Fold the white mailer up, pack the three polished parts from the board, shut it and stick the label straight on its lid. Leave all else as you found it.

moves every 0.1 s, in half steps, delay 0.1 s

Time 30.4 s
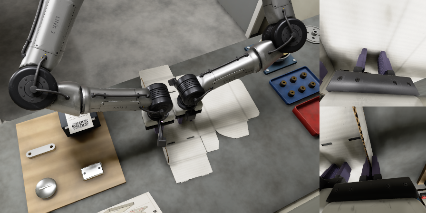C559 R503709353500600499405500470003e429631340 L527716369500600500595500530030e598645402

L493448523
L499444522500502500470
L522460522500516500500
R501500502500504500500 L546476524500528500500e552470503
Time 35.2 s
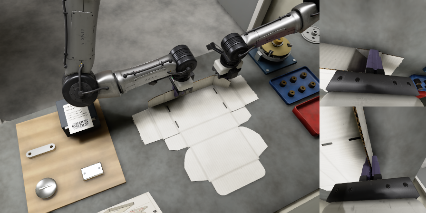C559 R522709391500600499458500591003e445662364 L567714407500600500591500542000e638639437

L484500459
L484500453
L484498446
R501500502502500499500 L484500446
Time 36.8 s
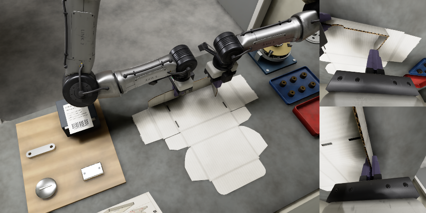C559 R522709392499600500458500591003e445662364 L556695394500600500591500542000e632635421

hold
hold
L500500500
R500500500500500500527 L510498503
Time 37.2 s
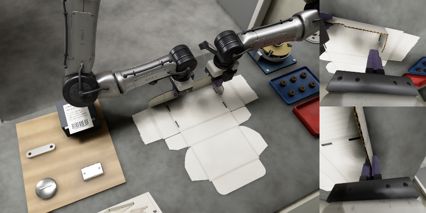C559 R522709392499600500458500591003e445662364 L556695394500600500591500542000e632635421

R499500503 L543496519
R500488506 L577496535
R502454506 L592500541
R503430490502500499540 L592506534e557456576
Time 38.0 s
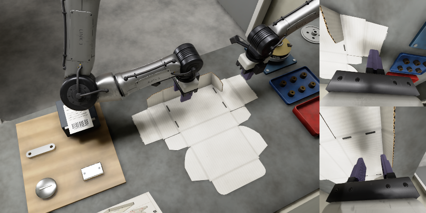C559 R526699378500600500458500591049e448657356 L590700406500600500591500542000e651622450

R529518416500500500535 L556562515e506500530
R524534426 L526578508e492520503
R512562456 L507556502
R502578487 L500526500
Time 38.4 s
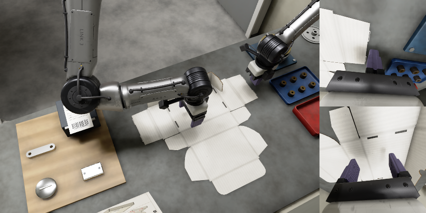C559 R531710362499600500458499591084e451655353 L598714408500600500591500542000e651624453

R499562504 L501508502
R501534504
R500522500 L499500498
R500520500
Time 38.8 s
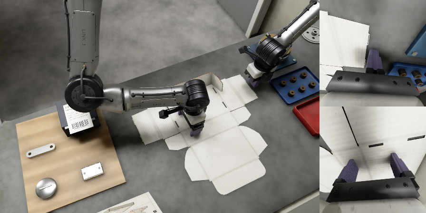C559 R532716363500600500458500591083e451657356 L598715408500600500591500542000e651625453

R498520501
hold
hold
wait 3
L503496501
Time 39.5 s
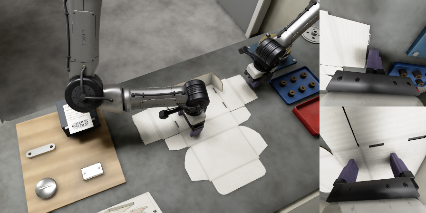C559 R532716363500600500458500591083e451657356 L598715408500600500591500542000e651625453

hold
hold
L503502501
L501510497
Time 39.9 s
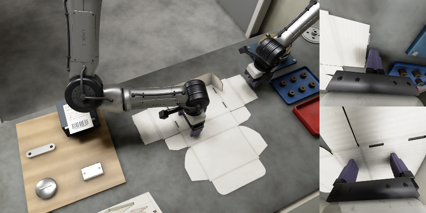C559 R532716363500600500458500591083e451657356 L598715408500600500591500542000e651625453

L499516496500502500500
L494510496
L492504494
L487502494
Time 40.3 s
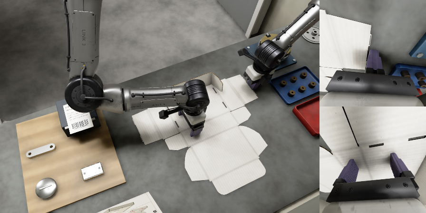C559 R532716363500600500458500591083e451657356 L597717407500600500591500542000e650626451

L488500496
L490494497
L489488498
L488480496
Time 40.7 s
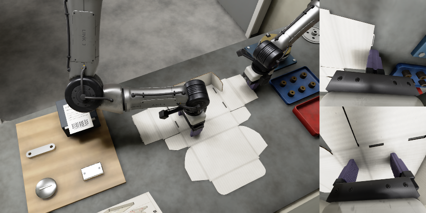C559 R532716363500600500458500591083e451657356 L596716406501600500591499542000e649627450

L486474496
L481468494
L476466491
L468466488
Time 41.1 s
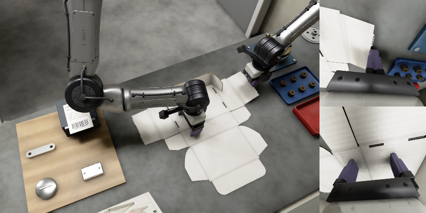C559 R532716363500600500458500591083e451657356 L595709405501600501591499542000e650624450

L463468485e495496474
L456476483
L454484482
L456492481
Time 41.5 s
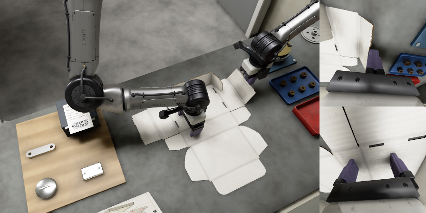C559 R532716363500600500458500591083e451657356 L587703402500600500591500542000e649625445

L461496484
L463502485
L463506485
L464514487
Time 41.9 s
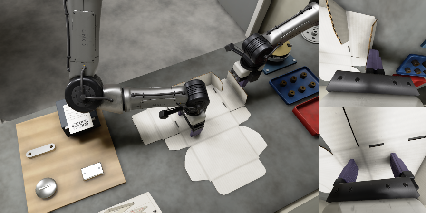C559 R532716363500600500458500591083e451657356 L579703398500600500591500542000e645629438

L466522486
L471528489e476520472
L476532491
L481532494
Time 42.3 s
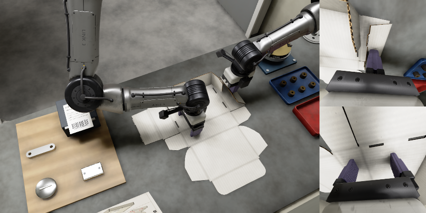C559 R532716363500600500458500591083e451657356 L572710395500600500591500542000e639634432

L489522498
L505474502
L522428507
L546420499
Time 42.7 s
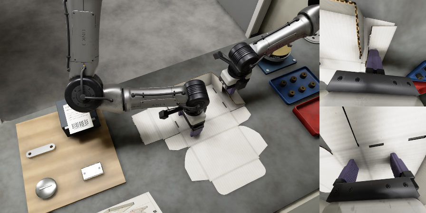C559 R532716363500600500458500591083e451657356 L573704395500600500591500542000e641632433

L564438483e540440518
L569466453
L565494429
L555522426
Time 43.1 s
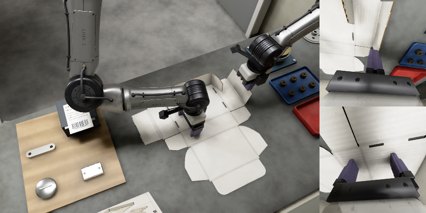C559 R532716363500600500458500591083e451657356 L586696386500600500591500542000e647622434

L545544440
L525572468e482524483
L510590492
L501568504
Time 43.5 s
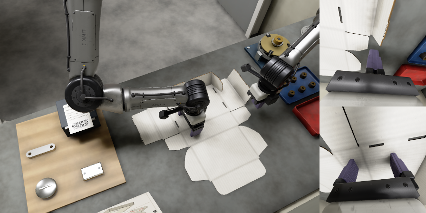C559 R532716363500600500458500591083e451657356 L593710378499600500591500542000e643627431

L499532504
L501510502
hold
hold
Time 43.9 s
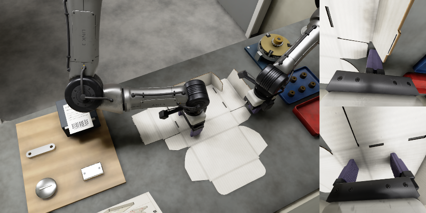C559 R532716363500600500458500591083e451657356 L593715378500600500591500542000e641629431

hold
L500510500
L497518499
L493514498
L489504498
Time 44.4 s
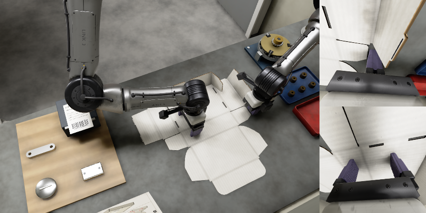C559 R532716363500600500458500591083e451657356 L592717378500600500591500542000e640631430

L486500496
L488500496
L488494496
L487486494
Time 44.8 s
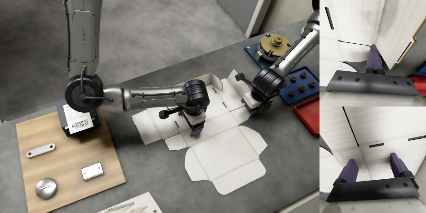C559 R532716363500600500458500591083e451657356 L591717377501600500591499542000e640631429

L485478494
L483472493
L476466491
L468462488e500484481
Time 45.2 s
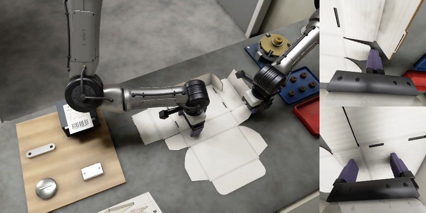C559 R532716363500600500458500591083e451657356 L590711377501600501591498542000e641629429

L461464484
L453470480
L448480478
L446490478
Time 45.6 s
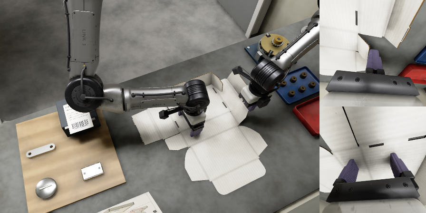C559 R532716363500600500458500591083e451657356 L581703373500600500591500542000e638627423

L451496481
L451504481
L453516480
L460528482
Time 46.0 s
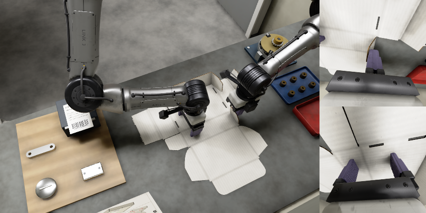C559 R532716363500600500458500591083e451657356 L569705367500600500591500542000e631631416

L468534486e467518477
L475538489
L483538493
L493530498
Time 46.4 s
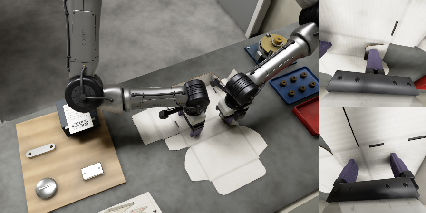C559 R532716363500600500458500591083e451657356 L565713365500600500591500542000e624635412

L508496504
L518462509
L525448511
L523446511
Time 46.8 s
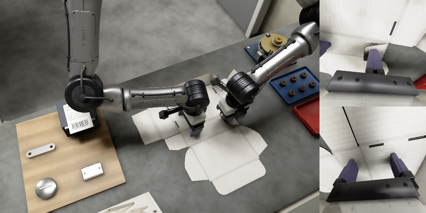C559 R532716363500600500458500591083e451657356 L567707366500600500591500542000e628633414

L523440513e532462508
L523438513
L517462511
L504490505
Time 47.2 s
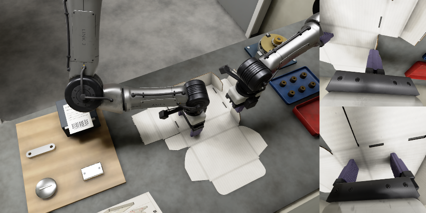C559 R532716363500600500458500591083e451657356 L572695369500600500591500542000e635626416

L500500500
hold
L503500501
hold
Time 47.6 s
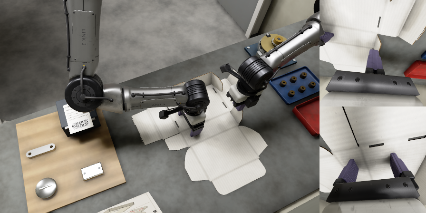C559 R532716363500600500458500591083e451657356 L572695369500600500591500542000e634626416

hold
L501502502
hold
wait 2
R496476501500502500460 L497502503500516500540
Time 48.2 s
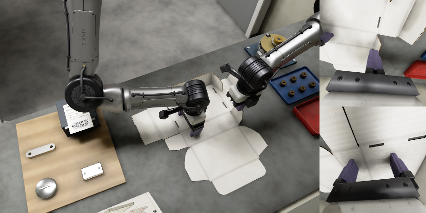C559 R532716363500600500458500591083e451657356 L572695369500600500591500542000e634626416

R492436503500504500460 L494504506500532500540
R482428502500516500460 L489502504500538500540
R470446506500532500460 L489502504500538500540
R465458510500538500460 L487504506500536500540
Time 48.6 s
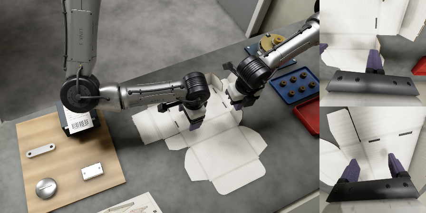C559 R529704363500600500466500594065e447655354 L570696370500600500598500520000e634625414

R464460512500538500460 L488506508500536500540
R465462510500538500460e468496505 L489506506500538500540e495488485
R466466512501538502460 L491504503500538500540
R468478517501538502466 L491502505500536500540
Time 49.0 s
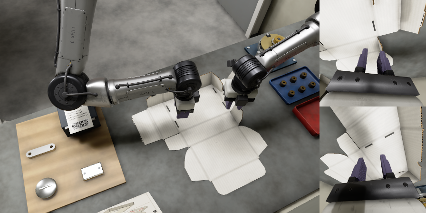C559 R521696366500600500495500600029e439654356 L568697371500600500600500491036e633623412

R469494526500536500500 L490504508500536500540
R470502529500536500500 L490506508500536500534
R469502527500538500500 L489504504500536500500
R471502527500538500500 L491502503500536500500
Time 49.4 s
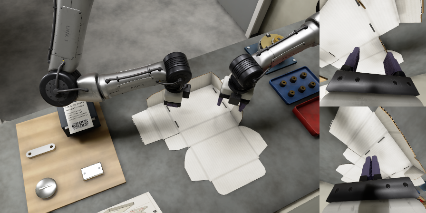C559 R514694371500600500524500597000e433657362 L565698372500600500593500464072e632622410

R472502529500538500500 L489504506500538500500
R472502529500538500500 L490504508500538500500
R470502529500536500500 L489504506500536500500e492488484
R470502529500536500500 L489504504500536500500
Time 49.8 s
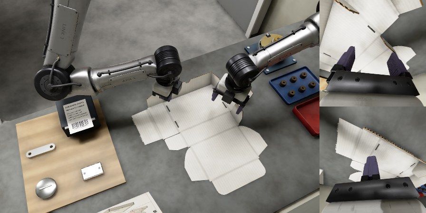C559 R508694377500600500551500586000e426659369 L563698374500600500579500439084e630620407

R470502529501538502500 L491504505500536500500
R472504529501538502500 L491504505500536500500
R472504529500536500500 L489506506500536500500
R469502527500536500500 L489512506500536500500
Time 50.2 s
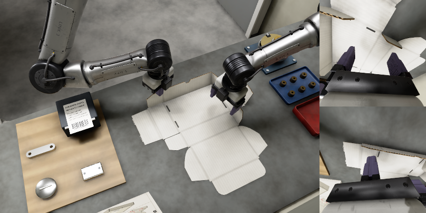C559 R500694384500600500575500566000e420661378 L561699375500600500556500417084e629618404

R469504527500538500500 L491526505500534500500
R474518528500534500500 L495558504500522500500
R479540524500530500500 L497584503
R489570512500518500500 L499568503e477536501
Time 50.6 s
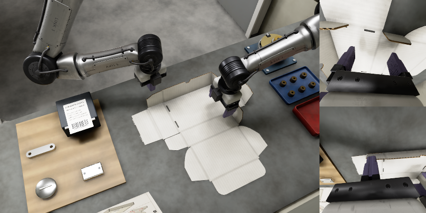C559 R495697389500600500589500546000e413661387 L559709376500600500541500409084e625625404

R499590503 L500538500
R505568496 L503522497
R505534496e504502499 L502518499
R502512499 L500518500
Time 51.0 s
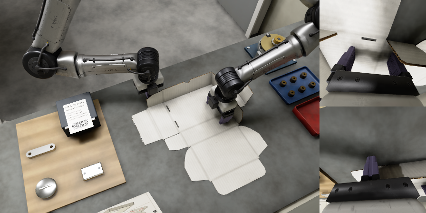C559 R495713390500600500591500541000e413662389 L559716376500600500542500409083e623627404

hold
hold
hold
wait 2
R495498498
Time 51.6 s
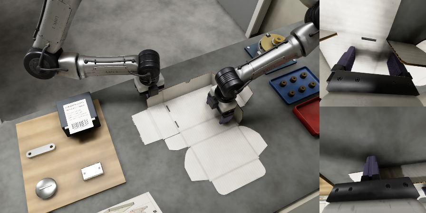C559 R495714390500600500591500542000e413662389 L559716376500600500542500409083e622627404

hold
hold
hold
R502500482
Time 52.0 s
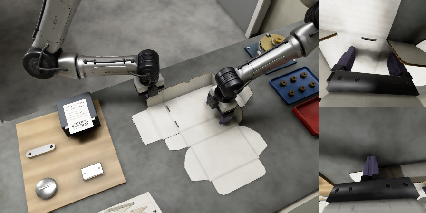C559 R495713390500600500591500542000e413662389 L559716376500600500542500409083e623627404

R505500465500498500500
R504500456
R502500457
R509500465
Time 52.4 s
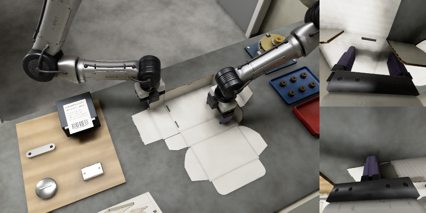C559 R496714381500600500591500542000e414661385 L559716376500600500542500409083e623627404

R522500471
R531498479
R535498484
R541498484
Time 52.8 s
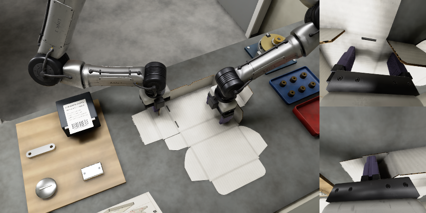C559 R502714377500600500591500542000e421664383 L559716376500600500542500409083e623627404

R544500481
R549500477
R552500478
R542500494
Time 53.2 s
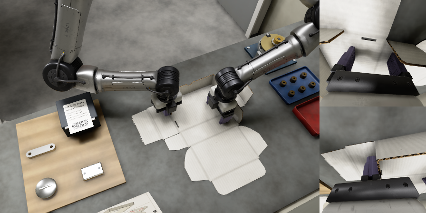C559 R513714372500600500591500542000e432667380 L559716376500600500542500409083e623627404

R530498515
R520500529
R514500535e514508510
R507500540
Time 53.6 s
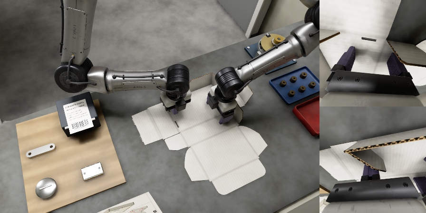C559 R519714377500600500591500542000e437670382 L559716376500600500542500409083e623627404

R505494534
R500466506
R494434477
R492420469
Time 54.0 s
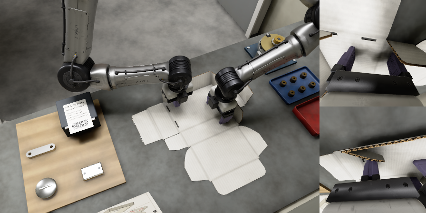C559 R519706379500600500591500542000e438670381 L559716376500600500542500409083e622627404

R488424477
R458450470
R423480461
R409498455
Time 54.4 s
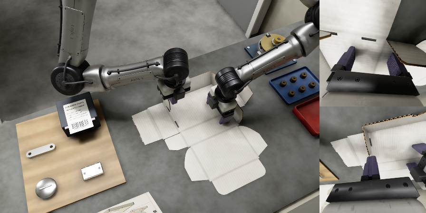C559 R510695372500600500591500542000e430665377 L559716376500600500542500409083e622627404

R412508452e408448485
R417518448
R417526444
R422530444
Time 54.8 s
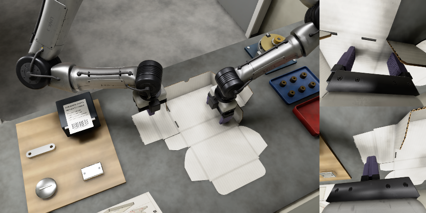C559 R492698361500600500591500542000e411654374 L559716376500600500542500409083e623627404

R428538449
R448560465
R471578482
R490560495 L500518500500500500500
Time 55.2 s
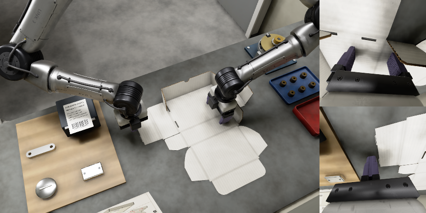C559 R481711353500600500591500542000e404649376 L559716376500600500542500409083e623627404

R498528501
R500508500
hold
hold
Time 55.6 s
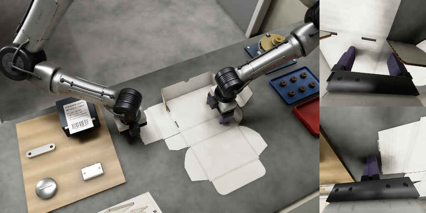C559 R481715353500600500591500542000e405650377 L559716376500600500542500409083e622627403

R497500499
R497502499
R500510500
R505516502
R508510504
